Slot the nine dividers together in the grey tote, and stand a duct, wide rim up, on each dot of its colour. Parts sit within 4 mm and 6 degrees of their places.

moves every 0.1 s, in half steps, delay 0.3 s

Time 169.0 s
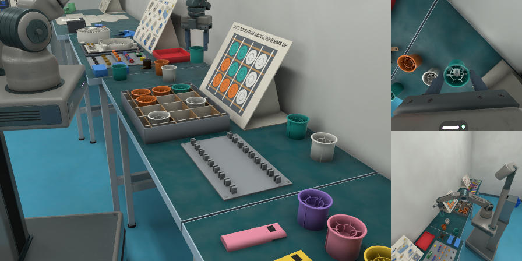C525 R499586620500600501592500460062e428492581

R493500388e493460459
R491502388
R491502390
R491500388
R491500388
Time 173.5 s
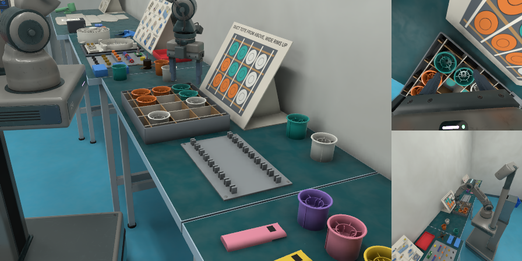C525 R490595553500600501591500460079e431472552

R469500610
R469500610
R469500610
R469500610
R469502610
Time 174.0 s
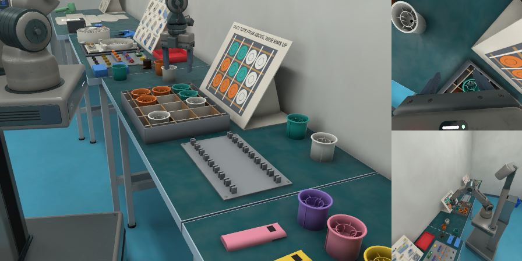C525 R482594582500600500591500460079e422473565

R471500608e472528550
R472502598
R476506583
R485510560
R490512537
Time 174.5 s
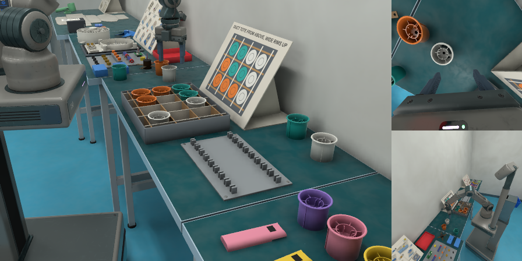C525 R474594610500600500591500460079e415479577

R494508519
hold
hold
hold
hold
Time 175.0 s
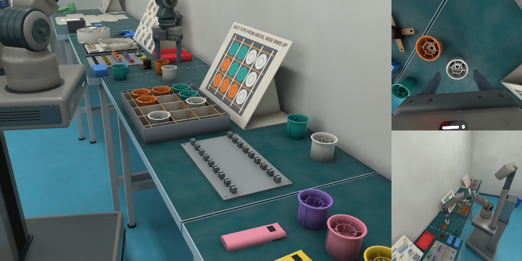C525 R471596622500600500591500460079e412484584

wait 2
R502512498
R502524498
R500534500500498500500
R500536500
R500530500
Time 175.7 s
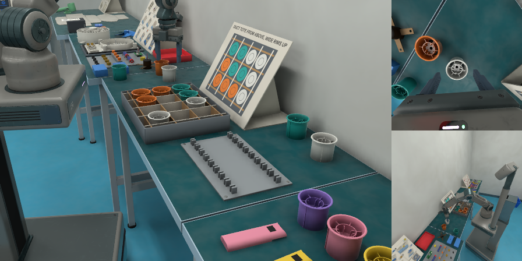C525 R471598622500600500591500460079e413485584

R502520498
R500510500
hold
hold
R500498500500500500471
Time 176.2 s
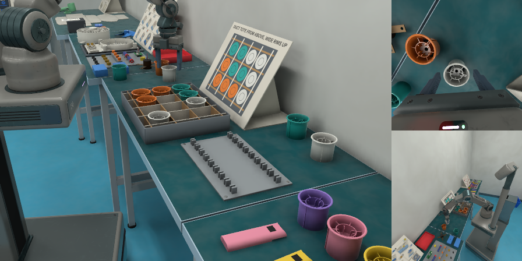C525 R472605622500600500592500460079e415488586

hold
hold
hold
hold
hold
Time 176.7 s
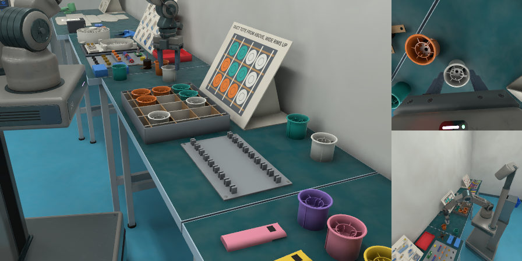C525 R471605622500600500592500460061e415489586

R500484498
R500462498
R501432494e478466483
R504416483
R513422454
R525442422
R530468402
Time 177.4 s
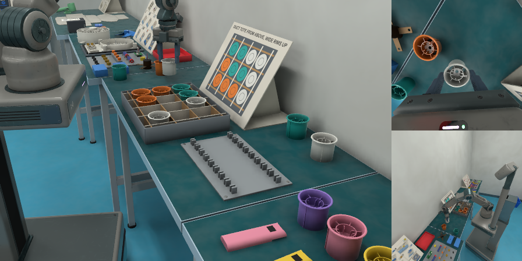C525 R472596621500600501592500460061e413485584

R534486395
R533498393e519480459
R533500393
R533500393
R533500391
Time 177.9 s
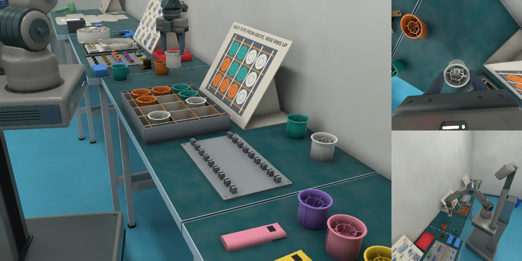C525 R478585599500600501592500461061e414473571

R533502391
R533502393e526492463
R535500393e526496465
R533502391
R533500391
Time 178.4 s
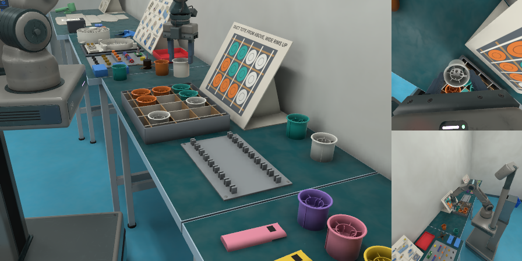C525 R487585571500600501592501461061e420469560

R533500391
R533500393
R533502393
R533502393e536510465
R533504393
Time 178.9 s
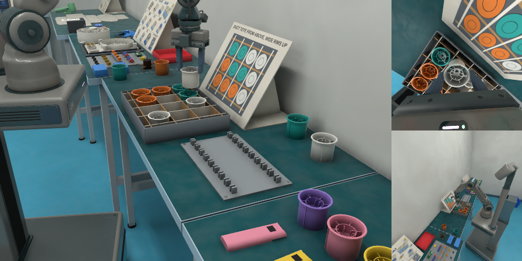C525 R495585543500600501592501461061e428469549

R531506404
R524510418
R517512444498502498500
R510514467
R506510485
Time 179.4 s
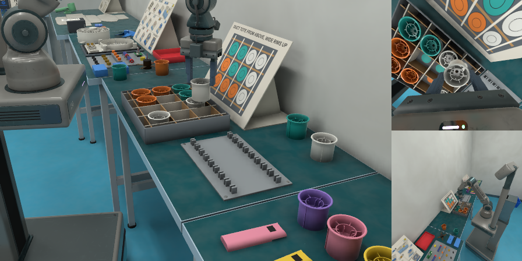C525 R503587517499600501592501460061e438472538

hold
hold
hold
hold
hold
hold
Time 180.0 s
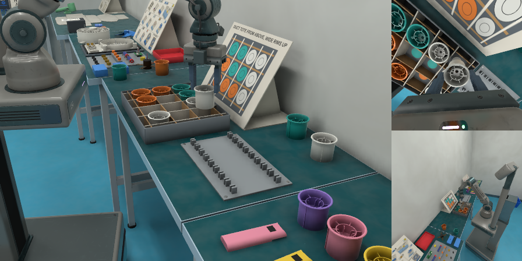C525 R505589510500600500592500460061e442474534

R498506500
R498514500
R500526500
R500534500500498500500
R500540498
R500544498
R500542500
R500536500e519520504
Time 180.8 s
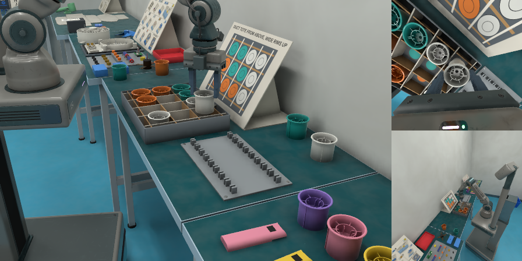C525 R505594510500600500592500460061e444476534

R498524500
R500516502
R500508500
hold
hold
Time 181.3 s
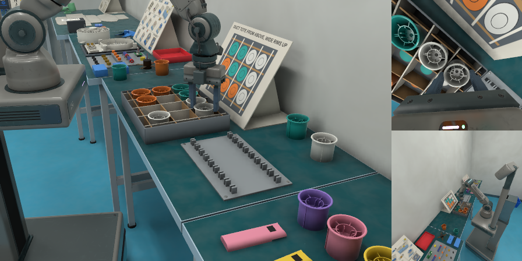C525 R505603510500600500592500461061e449481534

R500502500500500500515
hold
hold
hold
hold
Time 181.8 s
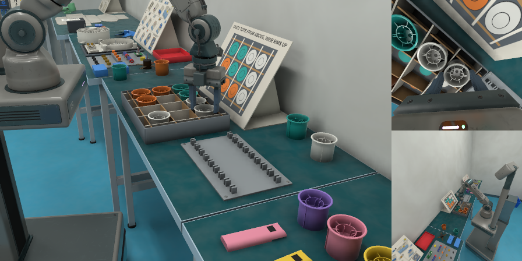C525 R505604510500600500592500460075e450481534

hold
R500478500
R502456500500500500504
R514432496
R531422492
R561440485
R586468478e539538493
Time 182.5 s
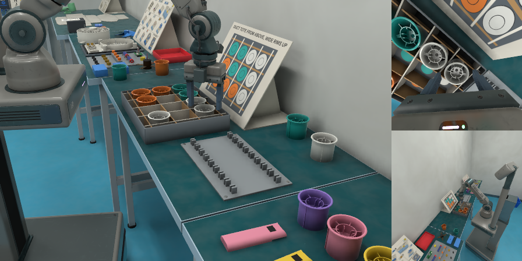C525 R505600510500600500592500461080e448479534

R602492474
R606500475
R604502473
R604502473500502498500
R596502476504508498500
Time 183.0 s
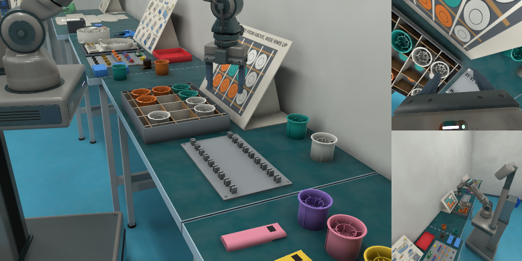C525 R522588506500600500592500460080e452483532

R586502480507516495500
R570502481511524493500
R559504485515530490500
R553504488515532490500
R551506488515532488500
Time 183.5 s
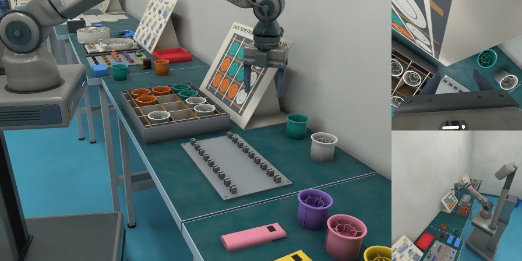C525 R547588500500600502589501455080e466504523

R551508488515532488500
R549510488513532488500
R543516489511528489500
R535522492509524489500
R524524495507516491500
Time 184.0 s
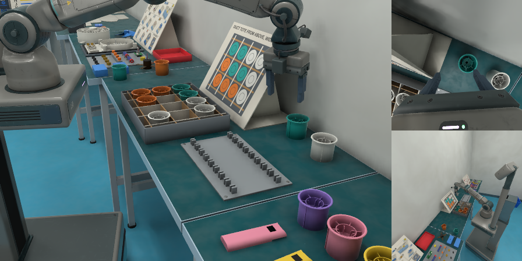C525 R562590496511598513574501432080e472516512

R516524496503508496500
R508516499502504498500
hold
hold
hold
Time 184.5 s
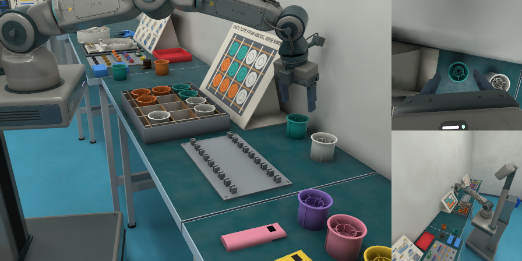C525 R570595494521596517560501420080e473525508

hold
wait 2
R500512498
R502526498
R502538498
R502538500
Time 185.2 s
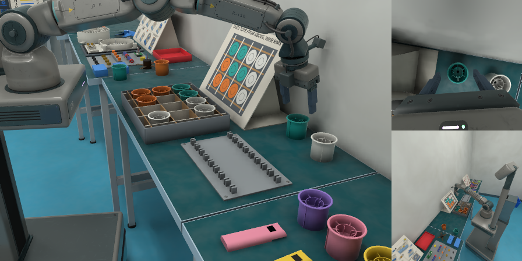C525 R570596494522596517559501420080e474525508

R502530500
R500520500
R500510500
hold
hold
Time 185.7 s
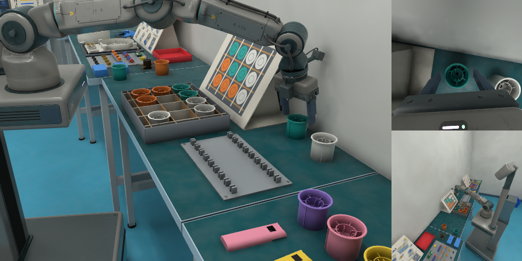C525 R571604494522596517559501420080e474530507

R500500500500500500470
hold
hold
hold
hold
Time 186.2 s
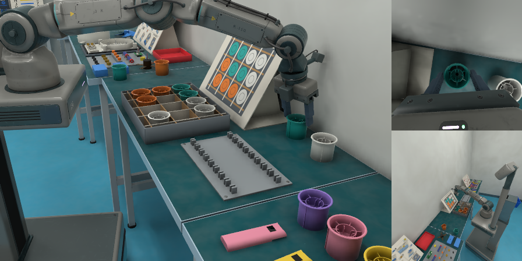C525 R571605494522596517559500420063e475531507

hold
R500482500
R500460500
R496430500e491460511
R488416499
R464420502
R440438503
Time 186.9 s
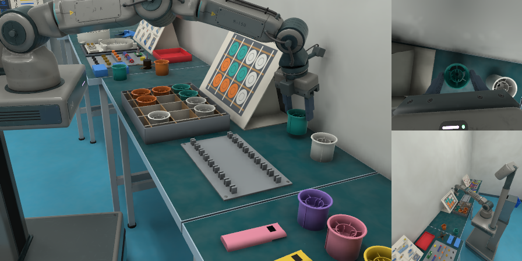C525 R570600494522596517559501420062e474529507

R416460508
R398480508
R388494507498494502500e439396531
R384500508498486502500e440412521
R385504514500480502500e441422509
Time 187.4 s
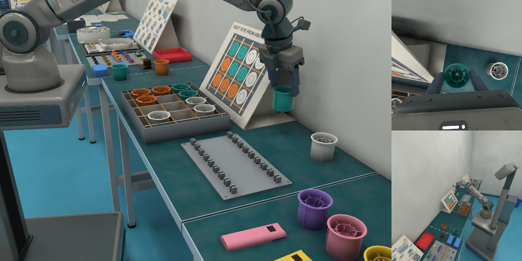C525 R557584495523596517559500420062e467504514

R385504518500476502500e440430501
R386502526500472502500e440436501
R389502535500472502500
R392502543500472502500
R395504549500472502500
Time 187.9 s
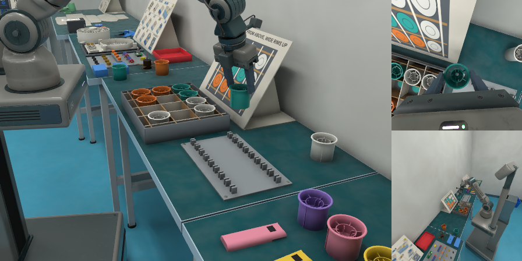C525 R527584499520596520571500430062e450480518

R398504553500472500500
R400504556500472500500
R408506553500476502500
R419510546500482502500
R440516533500488502500
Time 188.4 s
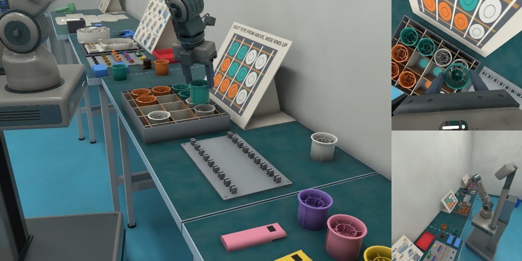C525 R499585511515596524586500449062e434466519

R462520521
R481516510
R492508503
hold
hold
